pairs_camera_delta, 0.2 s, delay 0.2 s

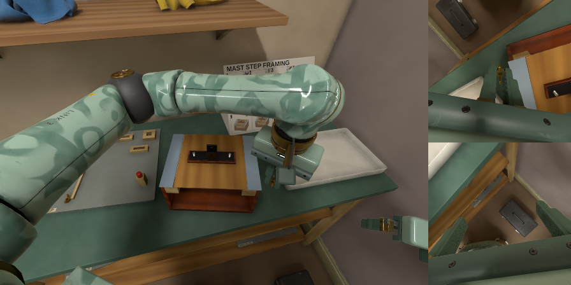R 412 206 423, 14 34 93, 94 25 -23, 110. L 131 83 411, 1 70 72, -83 -40 39, 11. Base. Head 20 46. Camera 550, 0 -69 -72

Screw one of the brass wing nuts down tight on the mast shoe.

R: position x=-4 y=-1 z=-3 rotation rx=+0.1 ry=+0.2 rz=-0.2 | L: position x=-4 y=+0 z=-2 rotation rx=+0.1 ry=+0.3 rz=-0.2 grip=-11 | base forward=-27 left=+24 turn_left=+2.9
